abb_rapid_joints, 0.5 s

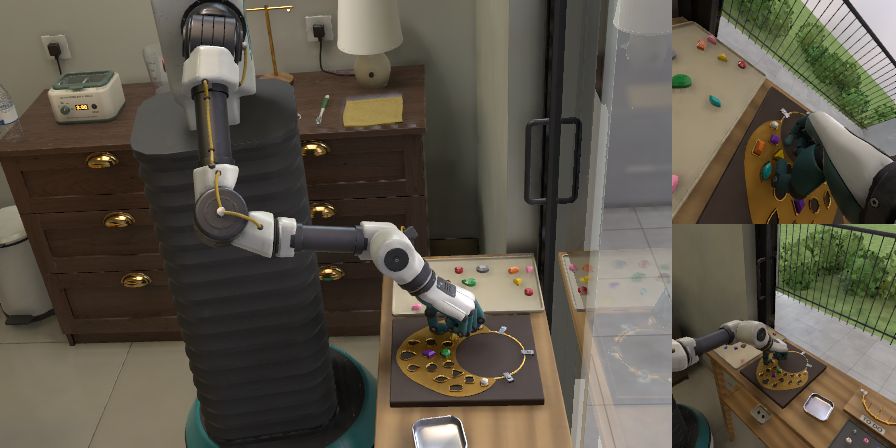R joints -13 44 90 30 -42 23, 385 -508 28, 0 0 -100, 97 -26 0, 11, tips 17 28 106, 17 66 108, 6 43 73, -10 42 62, -22 39 58. Torso joints 444. Base. Camera 147 -1714 1086, 3 84 -54, 99 -10 -10
MoveAbsJ [-12.9,44.1,90.4,30.0,-42.3,22.8], vmax, fine, tool0;
g_MoveTo 11.3;
Set_thumb [17.1,28.3,106.2];
Set_index [17.5,65.6,108.1];
Set_middle [6.4,43.5,73.3];
Set_ring [-9.6,41.5,62.5];
Set_little [-21.5,38.9,58.0];
Set_torso [443.5];
Set_base [0.0,0.0,0.0];

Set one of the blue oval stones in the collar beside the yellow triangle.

MoveAbsJ [-17.8,36.5,104.6,25.4,-47.9,15.1], vmax, fine, tool0;
g_MoveTo 11.8;
Set_thumb [17.1,28.2,106.2];
Set_index [17.1,65.6,107.3];
Set_middle [6.4,43.8,73.0];
Set_ring [-9.6,40.5,65.1];
Set_little [-21.3,39.0,59.4];
Set_base [-0.1,-0.1,0.0];
